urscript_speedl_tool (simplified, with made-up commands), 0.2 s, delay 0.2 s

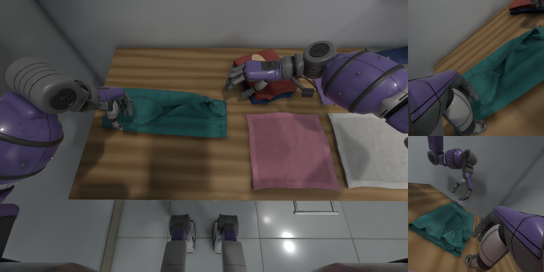R 108 434 354, -47 88 4, -88 -47 8, 36, tips 15 21 125, 21 72 125, 4 72 125, -13 73 122. L -235 427 245, -2 98 -20, -10 -20 -97, 42, tips 14 -19 124, 21 -75 125, 4 -75 125, -12 -76 122. Base. Head 0 66. Camera 1262, 0 91 41, 100 0 0

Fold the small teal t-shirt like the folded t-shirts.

right: speedl(in_tool([0.013, 0.020, 0.011, 0.08, 0.02, -0.05]), a=5)
right: rq_move(155)
right: set_thumb([0.000, 0.000, 0.000])
right: set_index([0.000, 0.005, 0.000])
right: set_middle([0.000, 0.005, 0.000])
right: set_ring([0.000, 0.005, 0.000])
left: speedl(in_tool([0.000, 0.000, 0.000, 0.00, 0.00, 0.00]), a=5)
left: rq_move(145)
left: set_thumb([0.000, 0.000, 0.000])
left: set_index([0.000, 0.000, 0.000])
left: set_middle([0.000, 0.000, 0.000])
left: set_ring([0.000, 0.000, 0.000])
set_base([0.000, 0.000, 0.00])
set_head([0.00, 0.00])
